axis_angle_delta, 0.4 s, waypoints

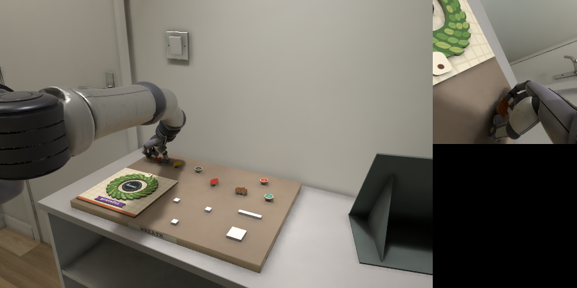R 630 59 24, 24 0 -97, 0 100 0, 21, tips 14 14 91, 14 59 92, 5 36 62, -8 34 55. Base. Camera -170 -552 495, 83 40 -38, 44 -90 0

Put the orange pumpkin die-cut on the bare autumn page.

position: -1.1 -0.1 2.0; gripper: 0.3; thumb: 0.0 0.5 -0.1; index: 0.0 -0.5 -0.2; middle: 0.0 0.0 -0.5; ring: 0.0 0.0 -0.3
base: 0.0 0.0 0.0
